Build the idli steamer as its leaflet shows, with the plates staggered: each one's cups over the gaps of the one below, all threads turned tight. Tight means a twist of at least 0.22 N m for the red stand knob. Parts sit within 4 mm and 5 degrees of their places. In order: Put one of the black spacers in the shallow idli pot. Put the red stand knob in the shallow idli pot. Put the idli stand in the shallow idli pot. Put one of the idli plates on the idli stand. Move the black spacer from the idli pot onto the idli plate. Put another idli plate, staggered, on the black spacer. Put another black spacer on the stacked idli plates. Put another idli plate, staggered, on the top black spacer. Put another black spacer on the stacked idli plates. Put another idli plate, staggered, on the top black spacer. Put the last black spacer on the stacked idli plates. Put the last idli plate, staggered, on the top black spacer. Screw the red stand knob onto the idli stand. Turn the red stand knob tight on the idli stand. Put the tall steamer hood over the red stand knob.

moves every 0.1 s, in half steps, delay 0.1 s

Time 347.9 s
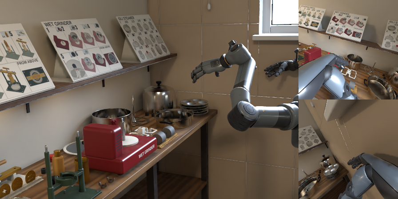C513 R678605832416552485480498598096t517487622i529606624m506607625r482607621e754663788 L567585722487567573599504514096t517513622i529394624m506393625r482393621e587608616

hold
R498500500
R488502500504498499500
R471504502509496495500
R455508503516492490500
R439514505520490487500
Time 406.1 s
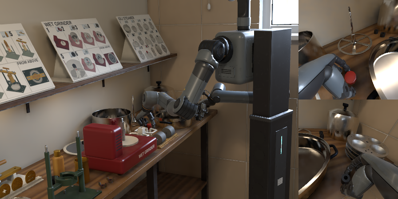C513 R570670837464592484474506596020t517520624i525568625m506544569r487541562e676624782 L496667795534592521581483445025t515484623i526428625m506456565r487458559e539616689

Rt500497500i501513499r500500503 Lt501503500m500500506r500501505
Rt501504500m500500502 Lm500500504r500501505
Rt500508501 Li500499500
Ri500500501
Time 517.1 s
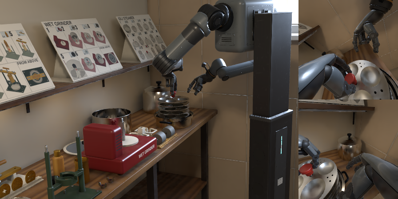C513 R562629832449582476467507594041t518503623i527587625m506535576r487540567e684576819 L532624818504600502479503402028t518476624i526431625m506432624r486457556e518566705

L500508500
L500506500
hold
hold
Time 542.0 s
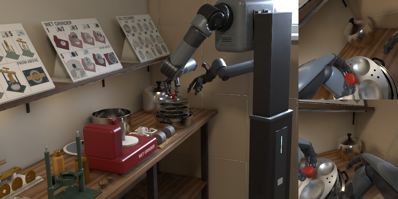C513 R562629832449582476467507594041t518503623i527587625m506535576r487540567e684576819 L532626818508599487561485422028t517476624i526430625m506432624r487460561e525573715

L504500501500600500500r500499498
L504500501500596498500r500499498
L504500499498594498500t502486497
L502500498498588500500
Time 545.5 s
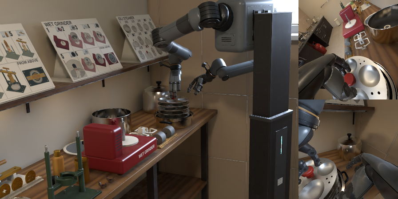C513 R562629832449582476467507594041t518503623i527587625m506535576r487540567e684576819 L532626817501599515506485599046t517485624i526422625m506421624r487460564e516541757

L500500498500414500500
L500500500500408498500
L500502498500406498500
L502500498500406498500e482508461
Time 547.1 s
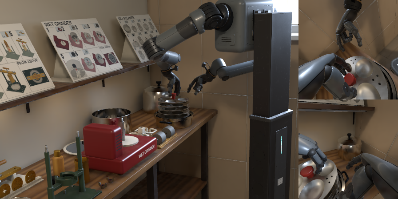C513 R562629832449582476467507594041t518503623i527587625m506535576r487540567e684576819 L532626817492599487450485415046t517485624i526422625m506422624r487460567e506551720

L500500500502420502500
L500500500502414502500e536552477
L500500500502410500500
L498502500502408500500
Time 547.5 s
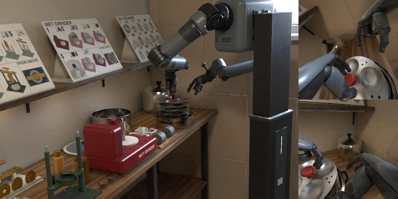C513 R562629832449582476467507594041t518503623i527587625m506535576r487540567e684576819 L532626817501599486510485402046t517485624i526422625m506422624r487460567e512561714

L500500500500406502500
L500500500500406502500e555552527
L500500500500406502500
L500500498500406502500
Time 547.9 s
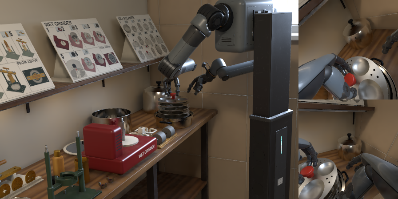C513 R562629832449582476467507594041t518503623i527587625m506535576r487540567e684576819 L532627818511599490572485432046t517485624i526422625m506422624r487460567e524573715

L500498498500428502500
L502500498498466502500
hold
L498500500500500502500
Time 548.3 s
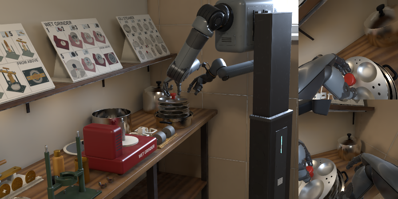C513 R562629832449582476467507594041t518503623i527587625m506535576r487540567e684576819 L532626818514599495593485468046t517485624i526422625m506422624r487460567e534579722

L500500500500500502500
hold
hold
hold
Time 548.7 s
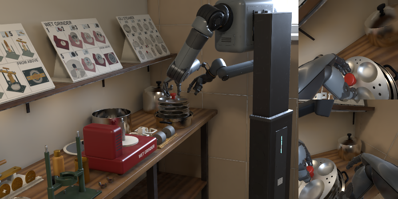C513 R562629832449582476467507594041t518503623i527587625m506535576r487540567e684576819 L532627817513599495594486468046t517485624i526422625m506422624r487460567e534579722

Lt500497500i500503500m500502500
Lt500495500i500505500m500505500
Lt500495500
Lt500495500i500505500m500504500
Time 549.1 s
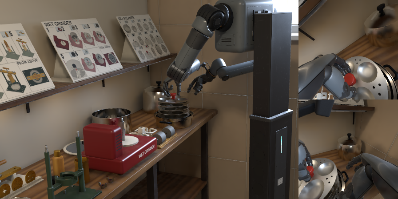C513 R562629832449582476467507594041t518503623i527587625m506535576r487540567e684576819 L532627817513599495594486468040t517482624i526426625m506425624r487460567e534579722

Lt500496500i500505500m500504500
Lt500496500i500505500m500504500
Lt500496500i500501500m500504500
Lt500500499m500504500
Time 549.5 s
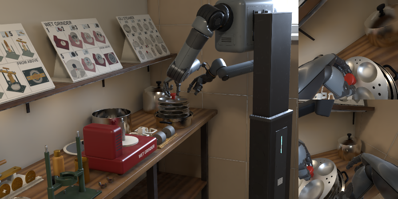C513 R562629832449582476467507594041t518503623i527587625m506535576r487540567e684576819 L532627818513599495594486468031t517478624i526430625m506430624r487460567e534579722

Lt500497499i500503499m500501500
Lt501493498i500506499m500502499r500500498
L500500500500508500500t501490499i499507499m500503499r500500497
L502498502500542500500e467480479
L502498502500580500500m500503499r500500497
L502498502500598500500t501491498r500500497
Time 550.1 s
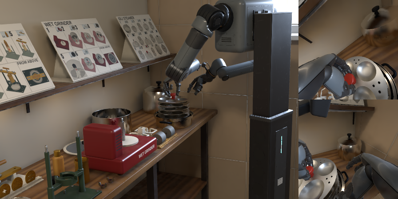C513 R562629832449582476467507594041t518503623i527587625m506535576r487540567e684576819 L532627818512599493588486455029t517476624i526431625m506431624r487460564e531578720

L502498500498600500500m500504499
L504498501498600500500t501489497i499507498r500500497e439442478
L504498501500600498500t500488497m500505498
L502498500500600498500i499508498r500499497
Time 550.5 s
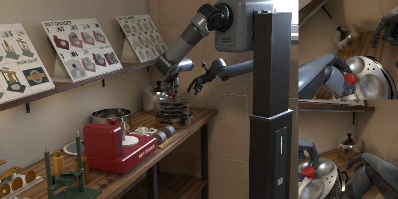C513 R562629832449582476467507594041t518503623i527587625m506535576r487540567e684576819 L532627818503599485534485407029t517476623i526430625m506431624r487460561e518567714

L502498500500596498500
L502498500500590500500r500499498
L502498500498584500500r500499498
L500498500498582500500
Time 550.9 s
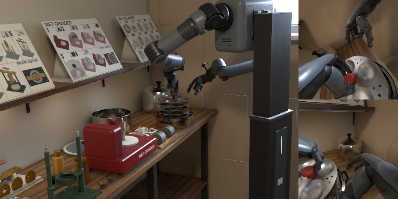C513 R562629832449583476467507594041t518503623i527587625m506535576r487540567e684576819 L533627817493599487464485408028t516476623i526431625m506431624r487459558e508553717

L500498498498582500500
L500498498498586500500
L500500498498590500500
L500500498498594500500
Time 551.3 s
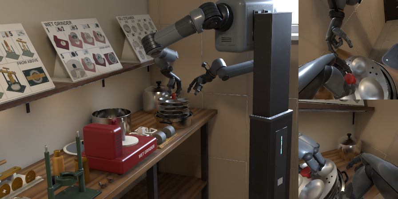C513 R562629832449582476467507594041t518503623i527587625m506535576r487540567e684576819 L533627817486599493417485447028t517476623i526431625m506431624r487458556e505546727

L500498498498600500500
L500498498496602499500
L498500498496602501500
L498498498498602502500
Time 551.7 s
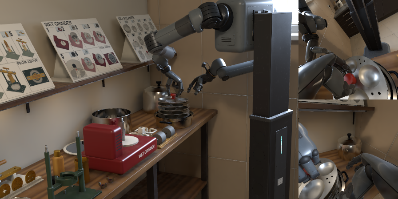C513 R562629832449583476467507594041t518503623i527587625m506535576r487540567e684576819 L532627817486599504403486517028t517476623i526431625m506431624r487458556e509545741

L498498498498602502500
L498498498498600502500e523484550
L498498500498600502500
L498498500499602504500
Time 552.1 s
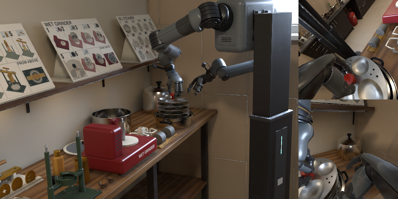C513 R562629832449583476467507594041t518503623i527587625m506535576r487540567e684576819 L532627817493599513441485580028t517476623i526431625m506431624r487458556e514543753

L498498500500594502500t501489498i499507499m500504499r500499500
L500498500498558502500t501488498m500505499
L500498500500520502500
Lt501490498m500504499
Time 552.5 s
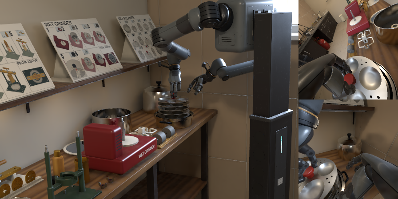C513 R562629832449582476467507594041t518503623i527587625m506535576r487540567e684576819 L532627817501599514500486599029t517476623i526431625m506431624r486457556e516541757

L500498500500500500500t501492498i500506498m500503499
hold
Lt501494499i500504499m500502499
Lt500498500i500502500m500501500
Lt500501500i500500501m500499500
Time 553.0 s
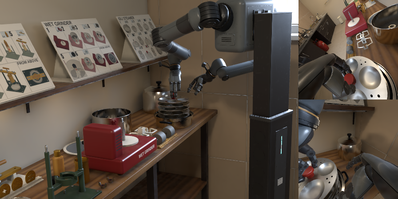C513 R562629832449582476467507594041t518503623i527587625m506535576r487540567e684576819 L532627817501599514501486599031t517477624i526429625m506430624r486457556e516541757

Lt500501500i500499500m500499500
Lt500502500i500498500m500498500
Lt500502500i500498500m500498500
Lt500505500i501494500m500494500r500501502
Lt500506500i501493500m500493500r500501505
Li501495499m500495500r500503507
Lr500502507
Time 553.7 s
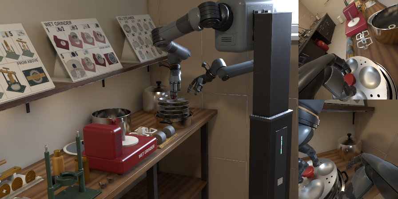C513 R562629832449582476467507594041t518503623i527587625m506535576r487540567e684576819 L532626817501599514501485599041t517482624i526424625m506424624r487458558e516541757

Lr500501505
Lr500500503
L500500500500492500500
L502500500500458500500r500500501e499502496
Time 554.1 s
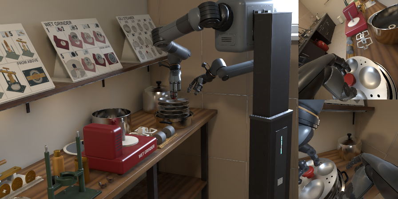C513 R562629832449582476467507594041t518503623i527587625m506535576r487540567e684576819 L532626817501599514501486599046t517484624i526422624m506422624r487460565e516541757

L502500498500420500500
L502500498500402498500
L502500498502398498500
L500500500502400500500e478508458
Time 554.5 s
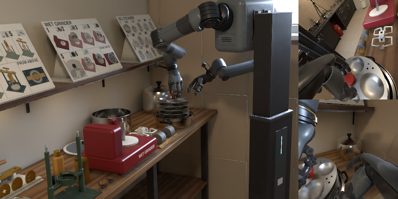C513 R562629832449582476467507594041t518503623i527587625m506535576r487540567e684576819 L533626817494599513453486587046t517484624i526422624m506422624r487460566e515543754

L500500500500400498500
L502500500500398498500
L502500502502398498500e474506435
L500498502502400500500
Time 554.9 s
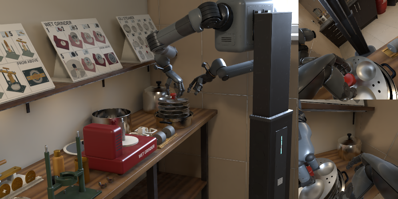C513 R562629832449582476467507594041t518503623i527587625m506535576r487540567e684576819 L533627817486599505406485530046t517484624i526422624m506422624r487460566e510545744

L500498502502402500500
L500500502504404499500
L502500502504408499500
L502498500502414498500
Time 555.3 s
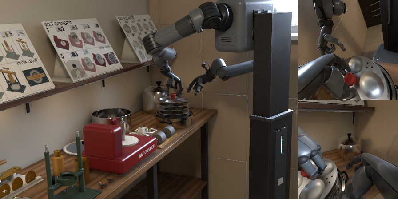C513 R562629832449582476467507594041t518503623i527587625m506535576r487540567e684576819 L532626817486599494411485457046t517484624i526422624m506422624r487460566e506546730

L502498500502418500500
L500500502502420500500
L500500502502420500500
L500500500502414500500
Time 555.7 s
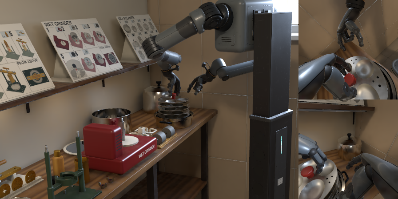C513 R562629832449582476467507594041t518503623i527587625m506535576r487540567e684576819 L532626817493599487454485412046t517484624i526422624m506422624r487460566e506550720

L502500500504408503500
L500500500502404502500
L498500500502400502500e550560502
L498500500502398502500
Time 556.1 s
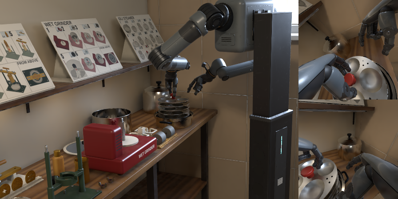C513 R562629832449583476467507594041t518503623i527587625m506535576r487540567e684576819 L533626817503599485520485403046t517484624i526422624m506422624r487460566e515563714

L500500502502400502500
L500498500500400502500e561550540
L500498498500406502500
L500500498500442502500
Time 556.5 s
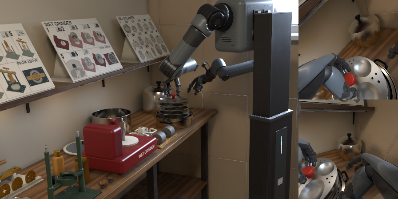C513 R562629832449583476467507594041t518503623i527587625m506535576r487540567e684576819 L532627818512599492582485444046t517484624i526422624m506422624r487460566e527575719

L500500500500480502500
hold
hold
Lt500497500i500502500m500503500
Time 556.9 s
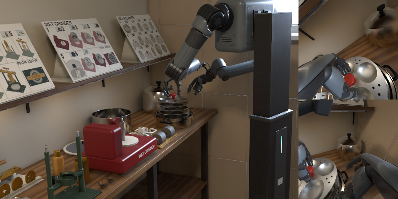C513 R562629832449582476467507594041t518503623i527587625m506535576r487540567e684576819 L532627818513599495594486468046t517484624i526422624m506422624r487460566e532578722

Lt500495500i500504500m500505500
Lt500495500i500504500
Lt500495500i500505500m500505500
Lt500496500i500504500m500505500
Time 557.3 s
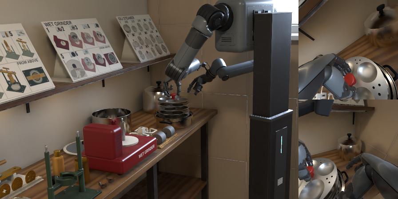C513 R562629832449582476467507594041t518503623i527587625m506535576r487540567e684576819 L532627818513599495594486467039t517481624i526425624m506426624r487460566e532578722

Lt500496500i500504500m500505500
Lt500496500i500504500m500505500
Lt500501500i500504500m500499500
Lt500499499i500499500m500501499
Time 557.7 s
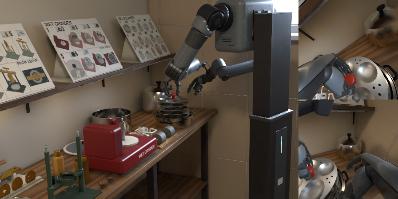C513 R562629832449582476467507594041t518503623i527587625m506535576r487540567e684576819 L532626818513599495594486467031t517478624i526430625m506430625r487460566e532578722

L502500498t500494499i500501500m500503499
Lt501489498i500503499m500506498r500500497
Li500505499
L500500500498506500500r500500497
L500500500498538500500r500500497
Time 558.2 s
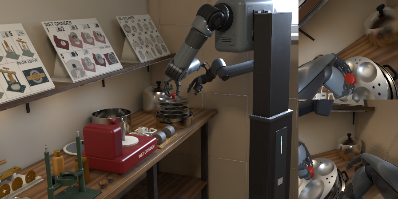C513 R562629832449582476467507594041t518503623i527587625m506535576r487540567e684576819 L532627818513599495593486467029t517475623i526429624m506430624r487460564e532578722

L500500502500574500500r500500497e449466464
L502500500500592500500m500506499
L502500500500594500500t500490498i500505499r500500497
L502500500500594498500t500489497i500506499m500507498
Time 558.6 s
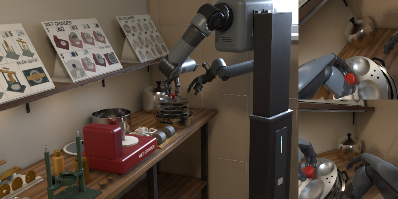C513 R562629832449582476467507594041t518503623i527587625m506535576r487540567e684576819 L532627817507599488562486423029t517475623i526429624m506431625r487460561e523572717

L502500500500594498500t500488497r500499497e445442488
L504500501500592500500
L502500500500590500500
L502500498498586498500r500499499
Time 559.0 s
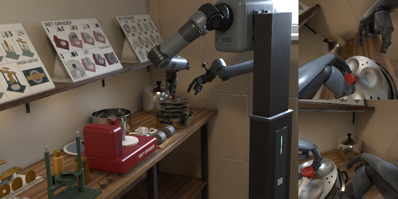C513 R562629832449582476467507594041t518503623i527587625m506535576r487540567e684576819 L532627817498599486498486401028t517475623i526430624m506431624r487459558e512560714

L502500498498580500500
L502500498500576500500
L502500498498574500500
L500500498498574500500
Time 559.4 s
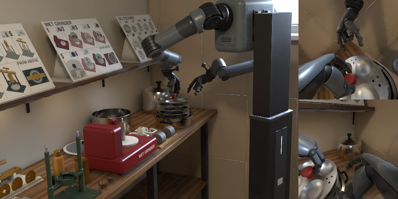C513 R562629832449582476467507594041t518503623i527587625m506535576r487540567e684576819 L532627817490599490442486420028t517476623i526430624m506431624r487458557e505548720

L500500498498576500500
L501502496498582500500
L501502496498588500500
L501502496498592502500
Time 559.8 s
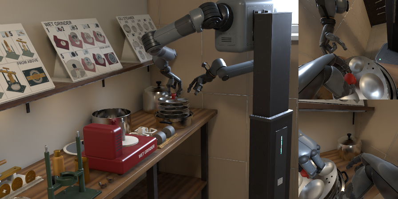C513 R562629832449582476467507594041t518503623i527587625m506535576r487540567e684576819 L533627817486599497407486467028t517476623i526430624m506431624r487458557e505544731

L501502496498594502500
L499502496498594502500
L499500496498594502500
L498500498500594502500
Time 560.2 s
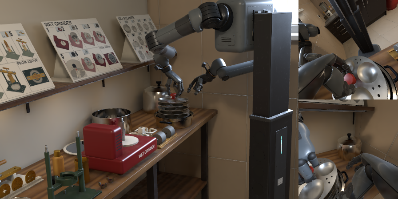C513 R562629832449583476467507594041t518503623i527587625m506535576r487540567e684576819 L532627817487599506408485536028t516476623i526431624m506431624r487458557e509544743

L498500498500594502500e523488548
L498500498500594502500
L498500500500592502500
L498500500500592502500
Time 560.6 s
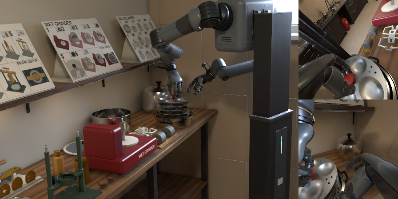C513 R562629832449582476467507594041t518503623i527587625m506535576r487540567e684576819 L532627817494599514454485588028t517476623i526431624m506432624r487458557e514542754

L498500500500588502500e507482523
L498500500500554500500
L500500500500518500500
hold
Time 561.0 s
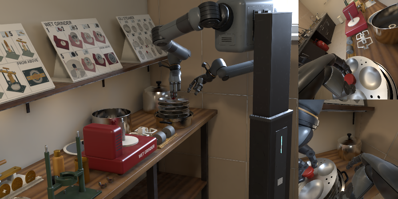C513 R562629832449582476467507594041t518503623i527587625m506535576r487540567e684576819 L532627817501599515502485599028t517476623i526431624m506432624r487458557e516539758

hold
R500502498506494503500t499496500i501507500m500508497 Lt500493499i500503500m500503500
R501504496511484506500t499490500i501512500 L500500500500494500500t501500500i500501500m500501500
R501508492521472511500t499486499i501514500m500507498 L500500498500460500500t500501500i500499500m500499500
R501510492528462516500t500488498i501512498m500503501 L502500498500424500500t500502500i500498500m500498500
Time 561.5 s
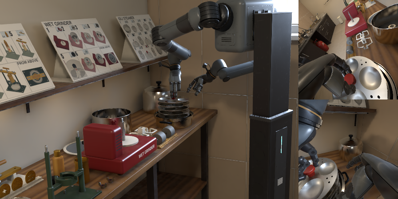C513 R562630832449582477462503592051t517499624i528593625m506541574r487540567e685575819 L532627817501599514501486599029t517477624i526430625m506431625r487458557e516539758

R502512490531454519500 L502500500500410500500t500501500i500497500m500497500
R502512488531452519500 L500500500498406498500t500502500i500497500m500497500e488510474
R504514488531452519500 L500500498497406495500t500506500i501494500m500493500r500501504
R504514488533452519500 L500500500497406493500r500501505
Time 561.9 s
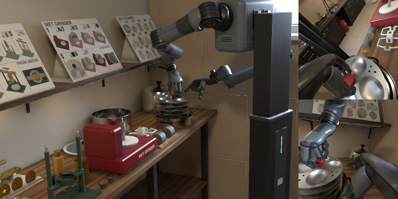C513 R562632830445581478436477573068t517488622i529601625m506544574r487540567e689575816 L532627817492599511442486580035t517479624i526427625m506428625r487458557e514542754

R506516489533452519500 L500500500499406494500r500501505e475510450
R506516489531454519500 L498500500499406494500m500498500r500501506
R503514490531454519500 L498500500501406492500
R501512492531454519500 L500498502501414492500r500500504e476504432
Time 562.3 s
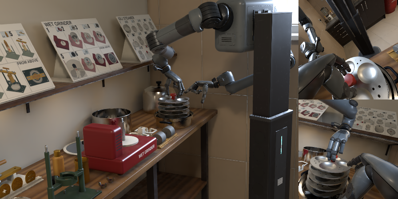C513 R563635827442578478421452538068t517487622i529601625m506544575r487540567e686582799 L532627817491600502403491522045t517484624i526423625m506423625r487459563e509545743

R501512494528458516500 L500498502501448494500
R503512494522466514500 L500500500502482498500
R502516498513480508500 L502500500
R500520498504492503500
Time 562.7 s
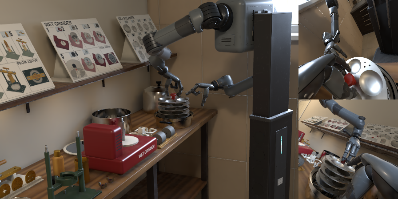C513 R563638825440576476422438501068t517487622i529601625m506544575r487540567e681584801 L532626817494600500402494480046t517485624i526422625m506422625r487460567e506545734

R500520498500498500500
R500516498
R500510500
R500506500i501505498
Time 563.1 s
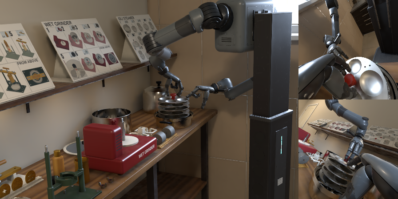C513 R563642825439575475423437497069t517487622i529602625m506544575r487540567e678585801 L533626817494600500402494481046t517485624i526422625m506422625r487459567e506545734

hold
hold
Ri500504498
hold
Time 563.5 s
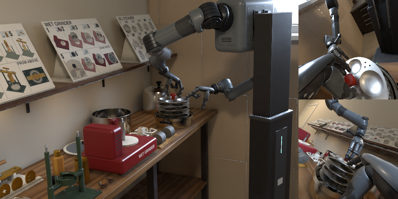C513 R564642825439575475423437497070t517487622i529604624m506544575r487540567e678585801 L533626817494600500402494481046t517485624i526422625m506422625r487459567e506545734

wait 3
Ri500504498
Lt500496500i500504500m500504500
L500500502t500495500i500505500m500505500
R500502500 L499500504t500495500m500505500
Lt500495500i500505500m500505500
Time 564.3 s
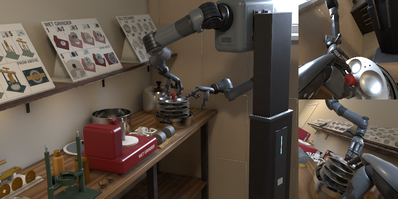C513 R563643825439575475423437497071t517487622i529605624m506544575r487540567e678585801 L533626817494600500402494481039t517481624i526426625m506426625r487459567e506545734

Lt500496500i500505500m500505500
R498502500 Lt500496500i500505500m500505500
Lt500496500i500501500m500505500
Ri500502499 Lt500501500m500505500
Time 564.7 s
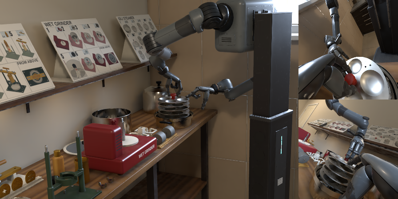C513 R563643825439575475423437497071t517487622i529606623m506544575r487540567e678585801 L533626817494600500402494481031t517478624i526430625m506431625r487459567e506545734

L498502500498510500500t501493499i500504499m500503499
L498502500498540500500t501484496i499509498m500507497r500500497
L498502498500568500500t501481496i499510498
L498502498500578500500i499511498m500509497r500500497
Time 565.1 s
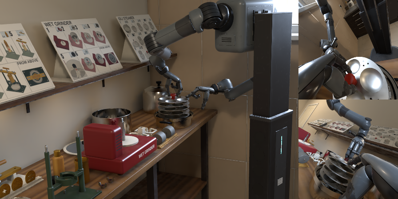C513 R563643825439575475423437497071t517487622i529606624m506544575r487540567e677585801 L532626817494600501400494501028t517476624i526431625m506433625r487459565e507546738

L498500498498580502500t501483496r500500497e526490565
L498500500498580502500t501481495i499511497m500509497r500500497
R500502500i500503498 L498502500498580502500t501479494i499512497m500510496
L498500500500580502500t501478494r500500497
